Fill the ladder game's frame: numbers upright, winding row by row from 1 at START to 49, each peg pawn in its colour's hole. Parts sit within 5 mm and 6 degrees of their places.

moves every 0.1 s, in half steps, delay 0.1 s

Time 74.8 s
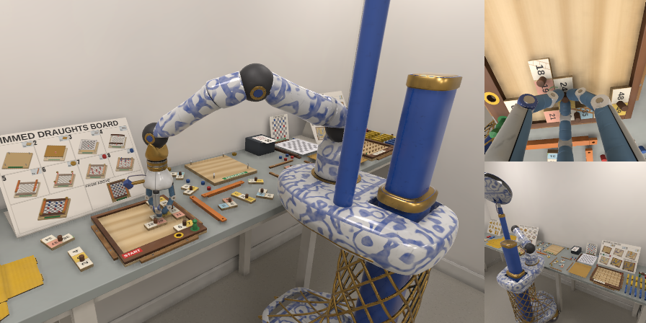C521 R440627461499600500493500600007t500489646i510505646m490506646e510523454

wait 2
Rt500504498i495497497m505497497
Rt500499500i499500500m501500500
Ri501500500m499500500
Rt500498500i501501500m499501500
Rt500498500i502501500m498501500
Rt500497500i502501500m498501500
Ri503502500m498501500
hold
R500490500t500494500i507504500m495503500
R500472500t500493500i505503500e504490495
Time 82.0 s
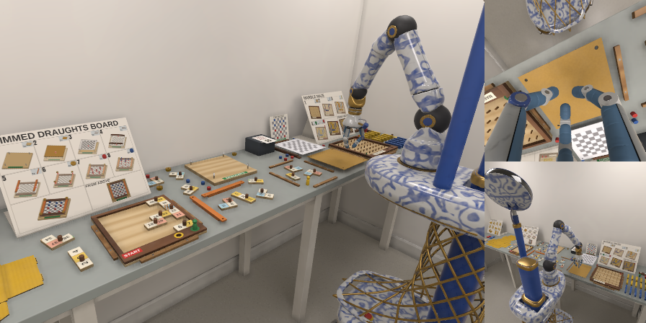C521 R634609603500600500403500523025t500480646i518510646m482510646e645484552

B507437500
B507438500
B507439500
B507442499
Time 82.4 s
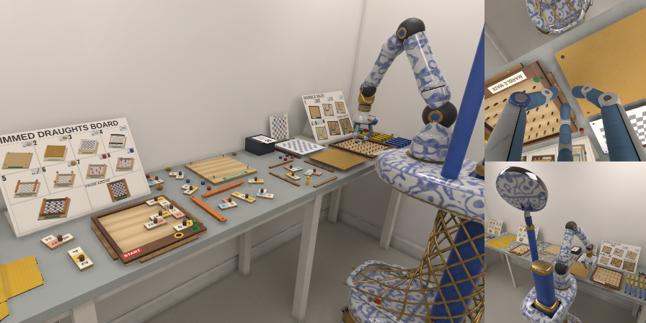C521 R652609623500600500403500523025t500480646i518510646m482510646e664484572

B506446499
B506450500
B505456500
B504463500
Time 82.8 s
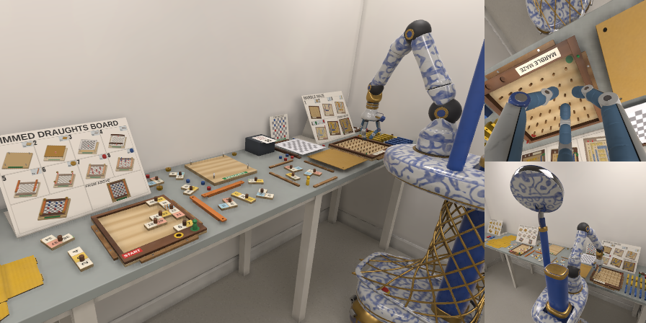C521 R669609641500600500403500523025t500480646i518510646m482510646e680484590

B503469500
B503476500
B502484500
B501492500
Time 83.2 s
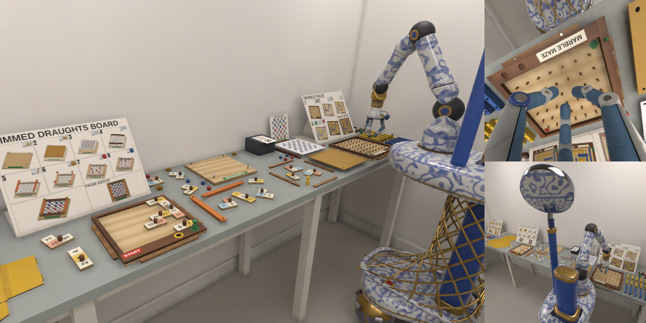C521 R678609652500600500403500523025t500480646i518510646m482510646e689484600

hold
hold
R500498500
R505484504
